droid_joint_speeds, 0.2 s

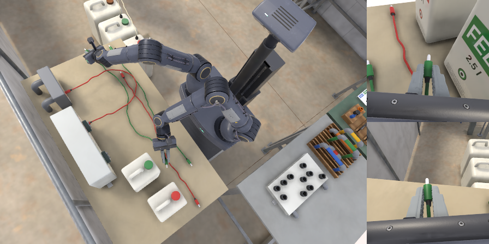R joints 1 49 -55 87 115 -17 109, 472 -656 88, 14 -78 -61, -98 -18 1, 13. L joints -60 60 -31 100 136 -60 135, 457 91 83, 32 70 -64, 92 -40 3, 13. Torso joints 523. Base. Camera 650 204 1238, -31 -19 -93, -80 58 15

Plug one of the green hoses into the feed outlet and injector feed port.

[0.01, -0.30, 0.09, 0.02, -0.28, 0.37, -0.43, 1.00, -0.35, -0.14, 0.03, 0.10, -0.21, 0.18, -0.14, 1.00, -0.003, 0.000, 0.000, 0.00]
